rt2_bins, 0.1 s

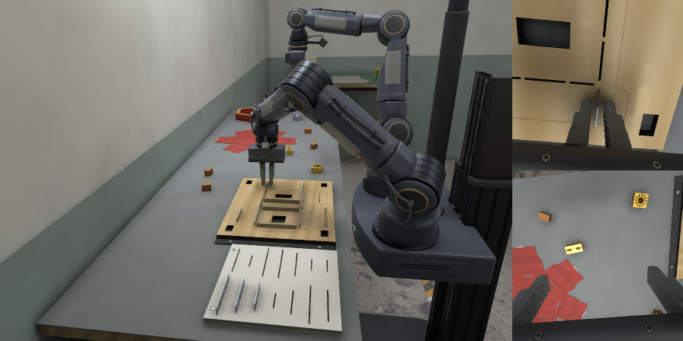R 373 -362 276, 0 0 -100, 0 100 0, 110. L 448 -71 14, 0 0 -100, 100 1 0, 14. Base. Camera 282 1065 512, 16 -91 -37, -99 -17 -3

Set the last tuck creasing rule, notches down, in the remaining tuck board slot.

0 128 128 128 128 128 128 0 128 131 135 128 128 128 223 128 128 128
